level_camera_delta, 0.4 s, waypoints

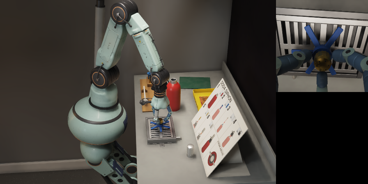R 64 1043 1426, -1 100 0, 43 0 91, 35, tips 0 -26 146, 22 13 146, -22 13 146. Base. Camera 1124, -3 52 85, 100 5 0

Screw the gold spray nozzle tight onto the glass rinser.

R500500500500398500492t500505500i497498500m504498500 B500500500
